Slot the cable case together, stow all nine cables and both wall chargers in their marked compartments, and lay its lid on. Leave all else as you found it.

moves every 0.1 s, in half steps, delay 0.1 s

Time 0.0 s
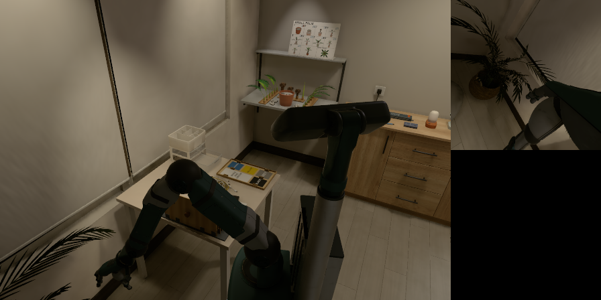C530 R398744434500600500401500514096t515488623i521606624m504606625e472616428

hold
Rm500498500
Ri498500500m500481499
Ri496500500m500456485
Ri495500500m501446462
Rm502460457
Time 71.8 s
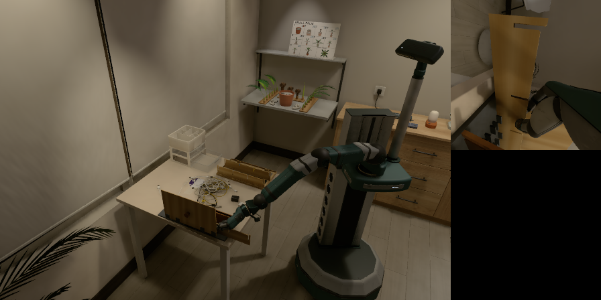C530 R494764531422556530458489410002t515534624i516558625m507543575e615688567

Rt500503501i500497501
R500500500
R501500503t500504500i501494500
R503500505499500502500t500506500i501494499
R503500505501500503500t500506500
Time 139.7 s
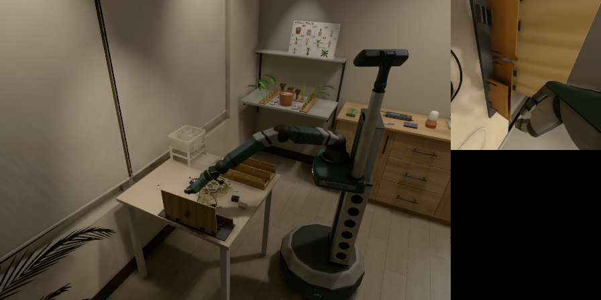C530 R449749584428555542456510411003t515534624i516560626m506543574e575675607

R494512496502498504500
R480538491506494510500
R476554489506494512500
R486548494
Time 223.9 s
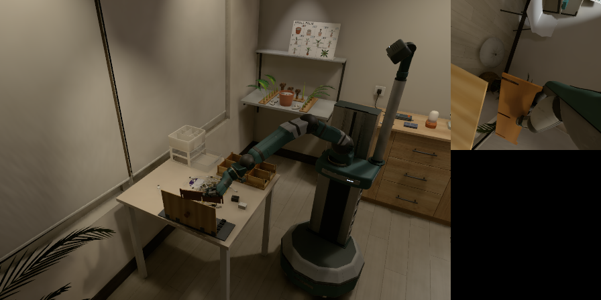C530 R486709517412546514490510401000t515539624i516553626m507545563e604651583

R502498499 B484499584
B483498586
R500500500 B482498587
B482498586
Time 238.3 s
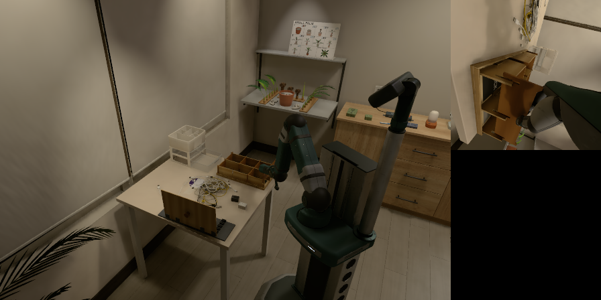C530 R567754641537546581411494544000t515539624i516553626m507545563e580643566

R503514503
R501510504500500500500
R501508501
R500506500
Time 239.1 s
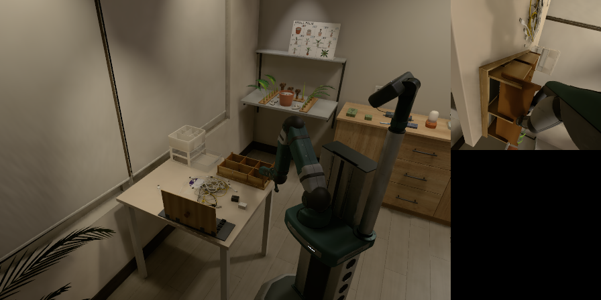C530 R567758642537546581411494545000t515539624i516553626m507545563e579646568

R499508499
R500506497
R500506500
hold
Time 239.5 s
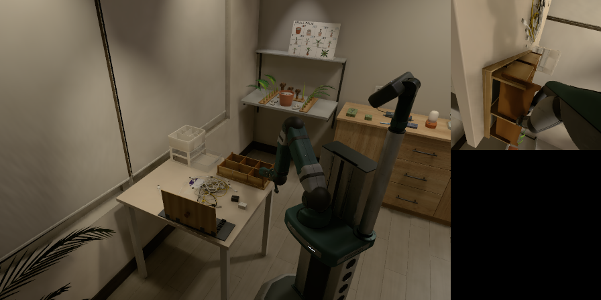C530 R567759642537546581411494544000t515539624i516553626m507545563e579647569

R500502500
hold
hold
hold
R500506500
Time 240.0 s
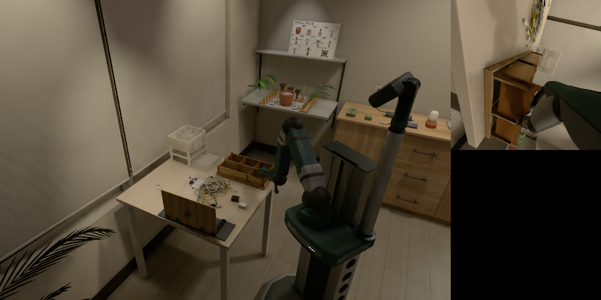C530 R567760642537546581411494544000t515539624i516553626m507545563e579647570

R499512499
R500514500
R501514501
R503514500
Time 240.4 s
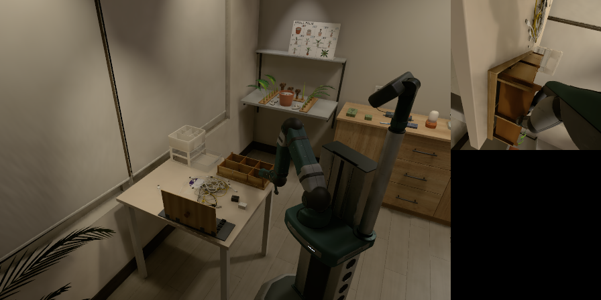C530 R567762642537546581411494545000t515539624i516553626m507545563e579650571

R500514500
R499512499
R500508500
R500504500
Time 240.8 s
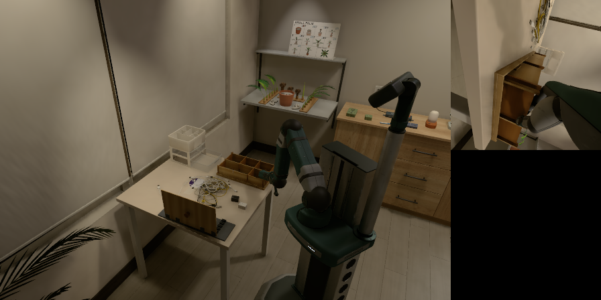C530 R567765642537546581411494544000t515539624i516553626m507545563e578652572

Rt504511496
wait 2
Rt502506499i501494498
Rt499500500i500501500
Rt500498500i500502500
Rt500496500i499504500
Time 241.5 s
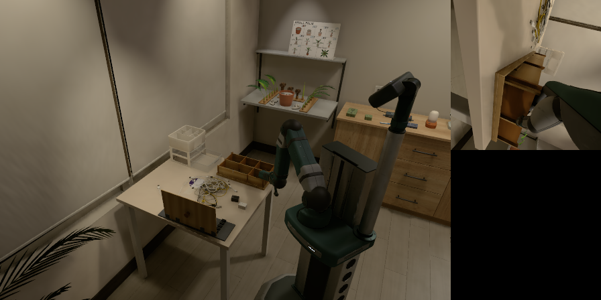C530 R567765642537545581411494544000t515538625i516554626m507545563e578652573

Rt501494500i499506500m500500502
R500498500i499506500m500497504
Rt500499500i499503500m500499507
Ri500501500m500500504
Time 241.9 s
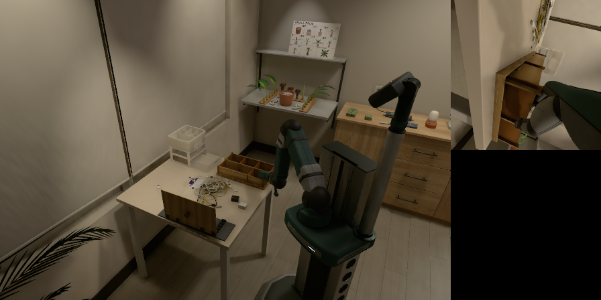C530 R567765642537546581411494544004t515533625i515560626m507543566e578652573

R500496500m500500503
R500492500m500500502
R500482500
R500472500m500500502
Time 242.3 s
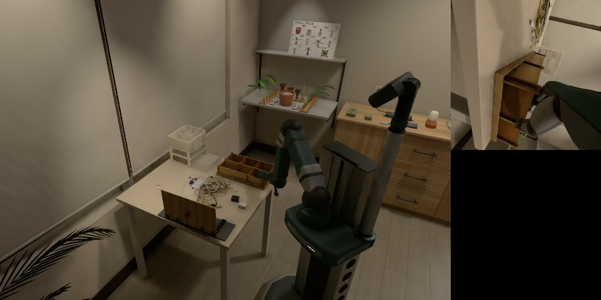C530 R567764642537546581411494544003t515534625i516560626m507543570e578651572

R500452500m499500502
R500430500m499500502
R495412491499500501500m500500502
R484408474496498504500m500501502
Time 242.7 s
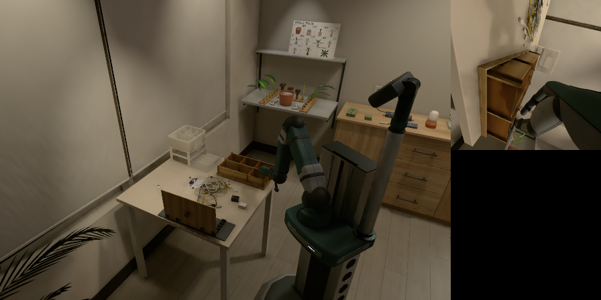C530 R567752642537546581411494544003t515534625i516560626m506543573e581639563

R465426450490494507500
R446458427484490509500
R434484411481488512500
R430496404480488513500
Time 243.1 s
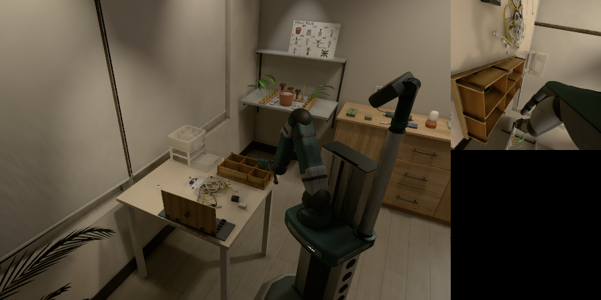C530 R559740630531554578409493540003t515534625i516560626m506544574e580627547

R429500402478486512500
R426500402477486510500
R426500402476484509500
R423500402472484504500
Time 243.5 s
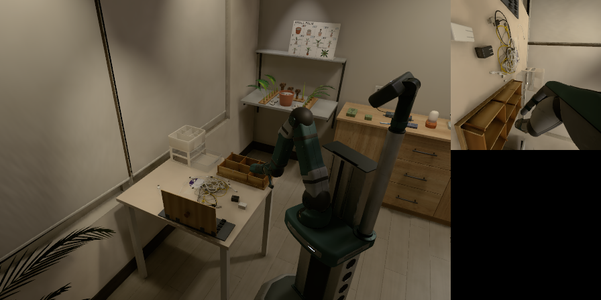C530 R546740612520566573406491534003t515534625i516560626m506544574e579623538

R423500402469484502500
R423500402467484500500
R422500401470484500500
R421500399473482500500
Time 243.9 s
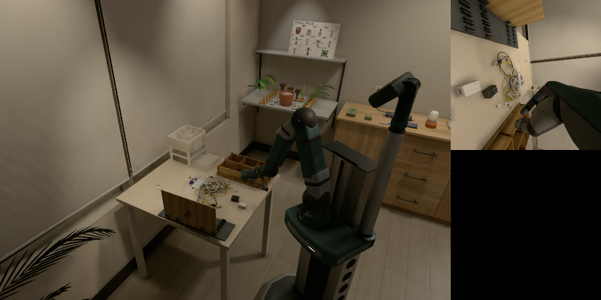C530 R532740592511579560403495525003t515534625i516560626m506544574e579619526

R422502398477482502500
R426502396481482503500
R434502393480482502500
R442502387476484495500
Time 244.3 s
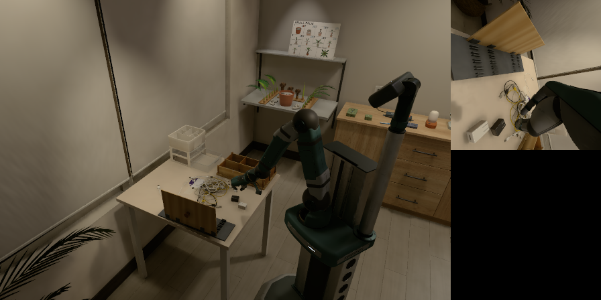C530 R517741572505588548401498513003t515534625i516560626m506544574e578617519

R457502385475484490500
R471500383477484486500
R488500381479484486500
R498500380481484485500
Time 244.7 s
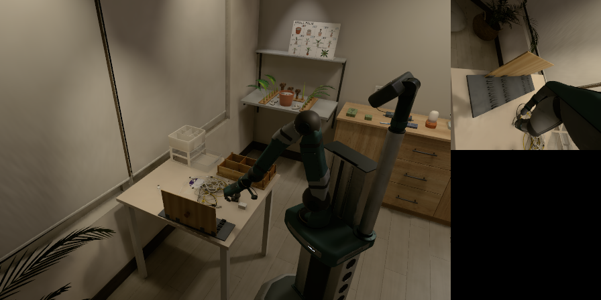C530 R509741550506594534400505502003t515534625i516560626m506544574e579616513

R505502381484482482500
R506502380485480481500
R506502380485480481500
R508502379488480481500
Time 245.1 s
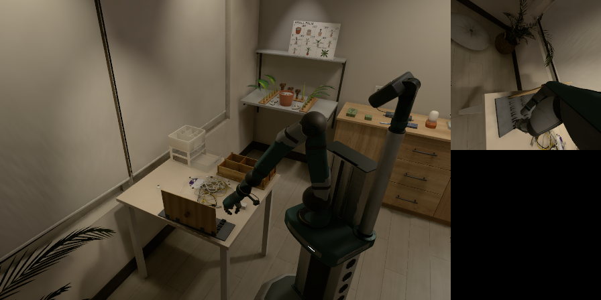C530 R511741527513596525402517488003t515534625i516560626m506544574e583615507

R509502377491478484500
R511502376492478491500
R511502376492478497500
R512502375493476498500
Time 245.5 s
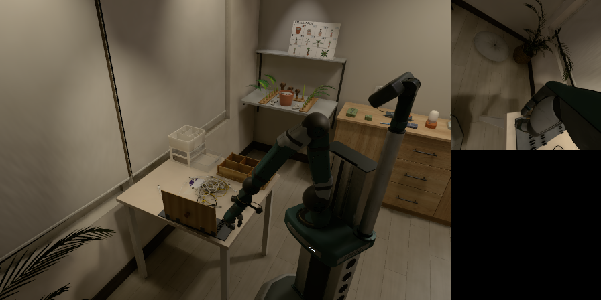C530 R513741504520596522407525472003t515534625i516560626m506544574e584614504

R514502373492476500500
R515502375491478502500
R516502376490478504500
R516502376490478507500
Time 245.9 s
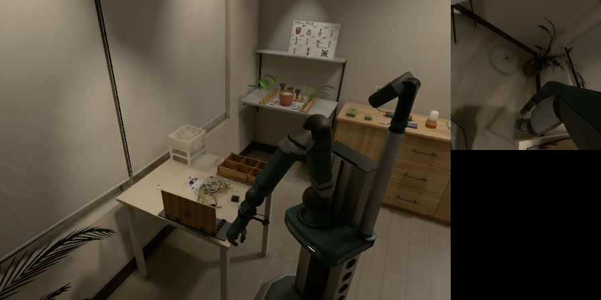C530 R516742479516597520414523455003t515534625i516560626m506544574e583615499

R515502375491478502500
R517502373493480495500
R515504375496482490500
R516504376499484487500
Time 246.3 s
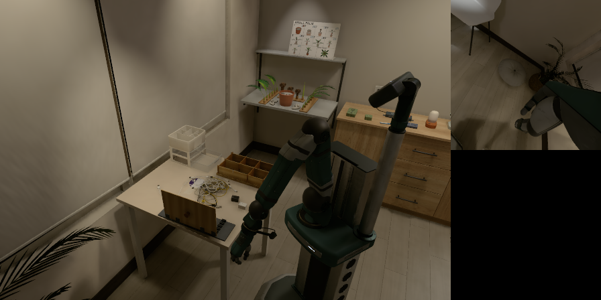C530 R518742458513598518421521443003t515534625i516560626m506544574e581615495

R516502376499486487500
R516502376500488489500
R514502400500492492500
R511502444500496494500
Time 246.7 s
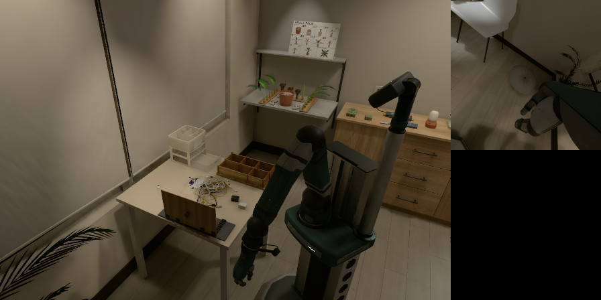C530 R521742432520596520430528434003t515534625i516560626m506544574e573620482

hold
hold
hold
hold
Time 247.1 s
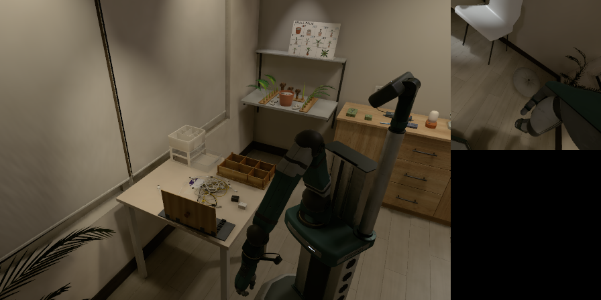C530 R522742428521596521431530434003t515534625i516560626m506544574e573620481

hold
R499500499
hold
hold
hold
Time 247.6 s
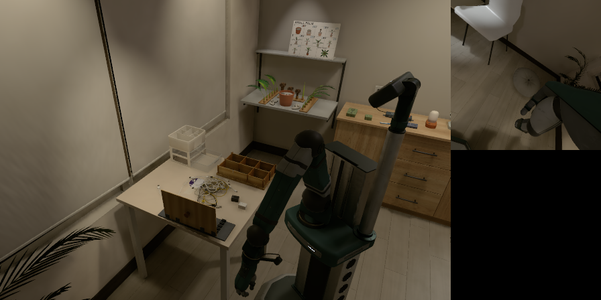C530 R522742428521596520431529434003t515534625i516560626m506544574e573620481

R500500500 B497500497
B490500489
B478500477
B466501465
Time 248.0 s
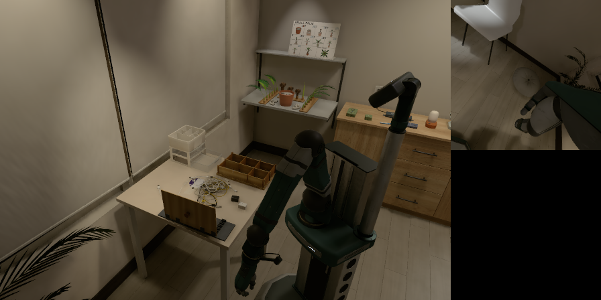C530 R523743429522596520430530435003t515534625i516560626m506544574e574620482

R503498503 B455502454
R500500503 B446503445
B439503438
B434504433
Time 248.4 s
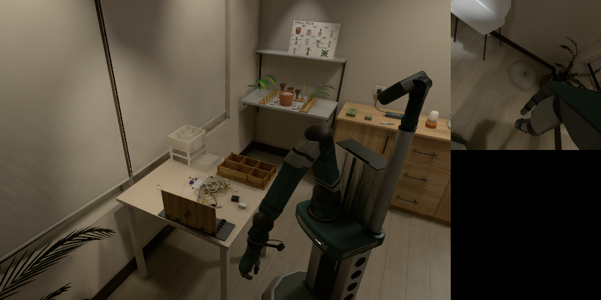C530 R529743448524596518423530444003t515534625i516560626m506544574e586620494

B431504429
B430505429
B433504432
B436504436
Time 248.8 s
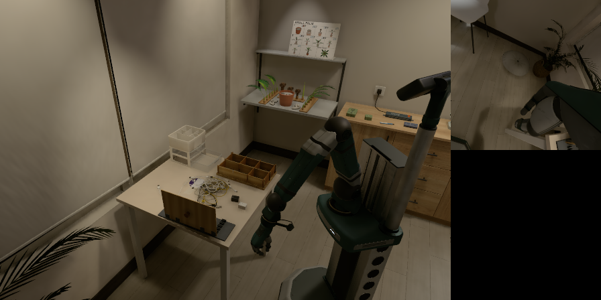C530 R544743476527596512413529460003t515534625i516560626m506544574e609620510

B442503442
B450503449
B460502459
B471501471
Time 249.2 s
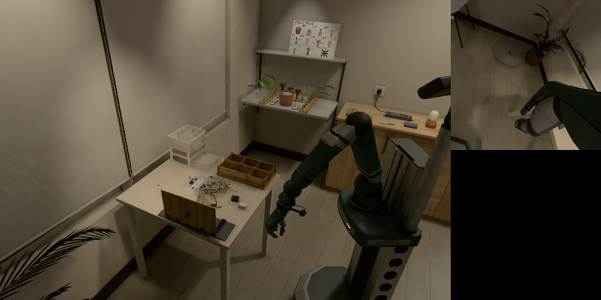C530 R561742498528596508408529476003t515534625i516560626m506544574e631620520

R498500499 B483501484
R499500498 B495501492
B508501490
B521500480
